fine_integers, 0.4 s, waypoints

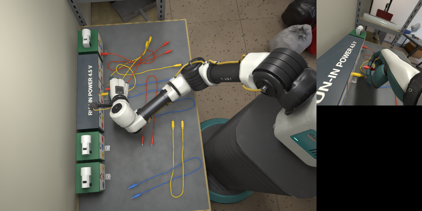R 286 -624 88, 8 -43 -90, -74 -63 24, 1, tips 18 35 106, 21 56 108, 7 46 62, -10 43 56, -22 42 51. Base. Camera 404 -213 1094, -20 -20 -96, -71 70 0
28592,-62369,8762,25164,-10878,3597,70,1805,3526,10621,2074,5623,10798,665,4570,6188,-982,4339,5579,-2172,4175,5069,0,0,0

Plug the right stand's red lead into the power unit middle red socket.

28584,-62386,8746,25165,-10925,3721,0,2107,4726,9920,2054,4523,10084,667,4567,6196,-992,4351,5574,-2129,4170,5077,-102,-104,-3
